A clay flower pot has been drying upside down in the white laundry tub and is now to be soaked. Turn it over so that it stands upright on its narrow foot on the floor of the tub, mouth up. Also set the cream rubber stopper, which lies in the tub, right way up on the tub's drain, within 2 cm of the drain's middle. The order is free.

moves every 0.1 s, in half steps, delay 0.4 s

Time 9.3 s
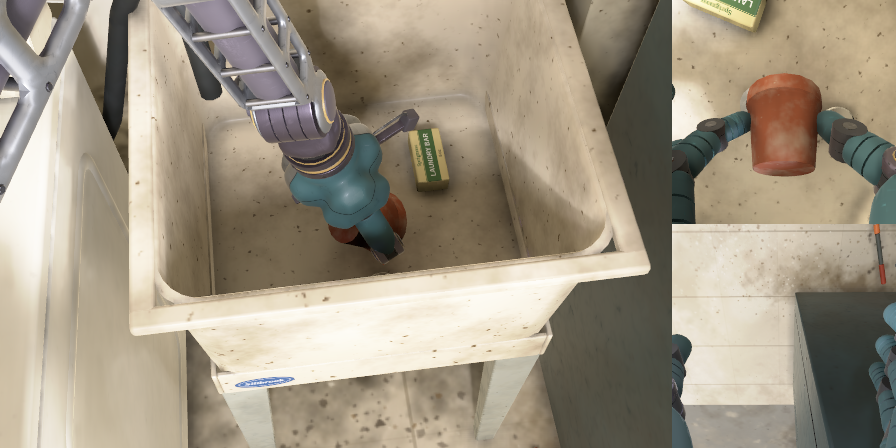C561 R588731228500600500488500599201t500381732i537616735m500616735r463616735e547550183 L508774406526595515548501412066t500548732i537375732m500454734r463375732e455587364

L500510504510500476500
L500510500508498480500
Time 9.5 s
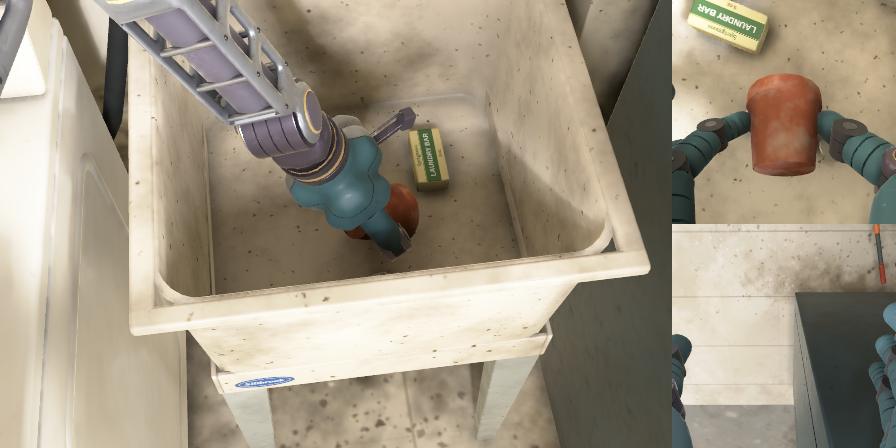C561 R588731228500600500488500599201t500381732i537616735m500616735r463616735e547550183 L511774408533592519548501412066t500548732i537375732m500454734r463375732e441593366

L496508499
hold
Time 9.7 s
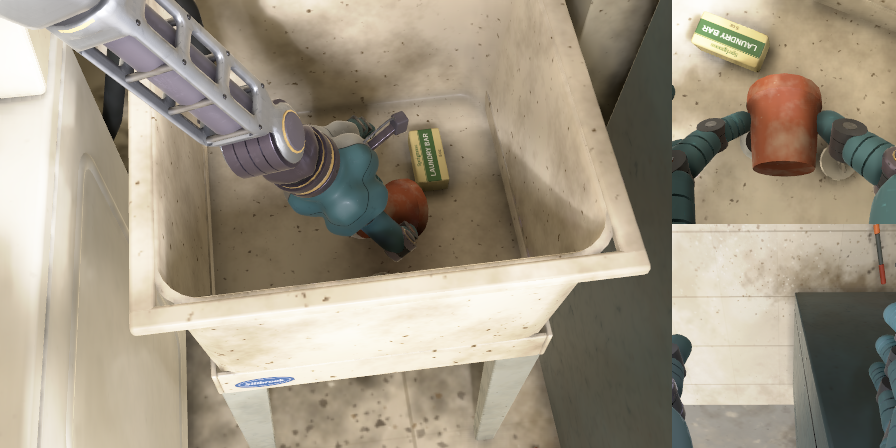C561 R588731228500600500488500599201t500381732i537616735m500616735r463616735e547550183 L515776410545586525548501412066t500548732i537375732m500454734r463375732e427603367

hold
hold
